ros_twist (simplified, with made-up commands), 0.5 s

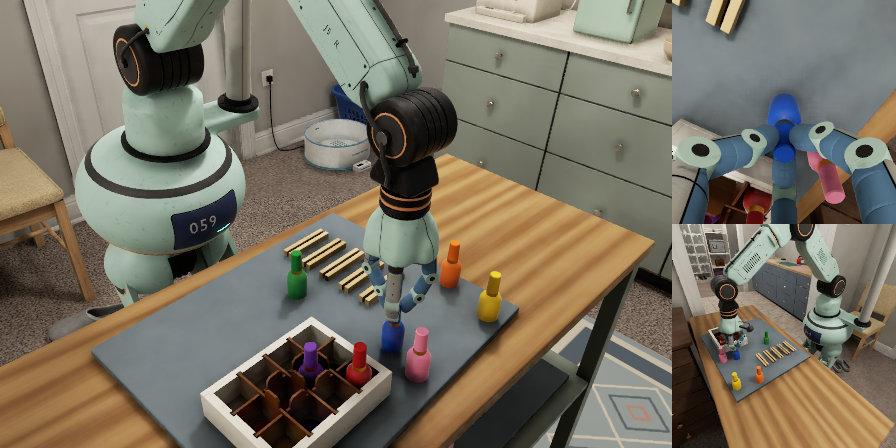R 548 -27 89, 1 -1 -100, 100 2 1, 11, tips 0 -13 147, 11 7 147, -13 8 147. Base. Camera 880 -487 586, -58 60 -55, 71 70 1

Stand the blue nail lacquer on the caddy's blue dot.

twist: {linear: {x: 0.000, y: -0.006, z: 0.094}, angular: {x: 0.00, y: 0.00, z: -0.01}}
gripper: {position: 0.000}
thumb: {thumb_x: 0.000, thumb_y: 0.006, thumb_z: -0.004}
index: {index_x: -0.007, index_y: -0.004, index_z: -0.005}
middle: {middle_x: 0.007, middle_y: -0.004, middle_z: -0.006}
cmd_vel: {linear: {x: 0.000, y: 0.000}, angular: {z: 0.000}}
